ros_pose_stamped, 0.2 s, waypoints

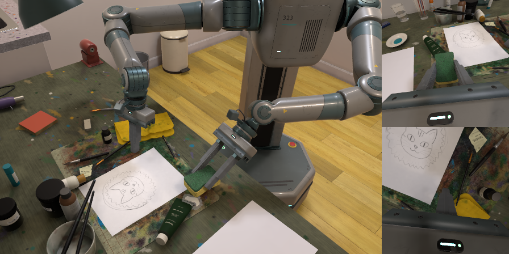R 427 -616 17, 13 -10 -99, -62 -79 0, 0. L 608 -399 57, 41 -68 -61, -86 -52 1, 53. Camera 1224 -474 771, -77 5 -64, 6 100 0
right_pose: {position: {x: 0.4267, y: -0.6157, z: 0.0168}, orientation: {x: 0.942, y: -0.324, z: 0.079, w: 0.028}}
right_gripper: {position: 0.0000}
left_pose: {position: {x: 0.6085, y: -0.3991, z: 0.0573}, orientation: {x: 0.781, y: -0.439, z: 0.384, w: 0.220}}
left_gripper: {position: 0.0527}

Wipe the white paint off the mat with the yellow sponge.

right_pose: {position: {x: 0.4266, y: -0.6165, z: 0.0112}, orientation: {x: 0.942, y: -0.325, z: 0.079, w: 0.028}}
right_gripper: {position: 0.0005}
left_pose: {position: {x: 0.6292, y: -0.4126, z: 0.0359}, orientation: {x: 0.820, y: -0.360, z: 0.407, w: 0.178}}
left_gripper: {position: 0.0510}
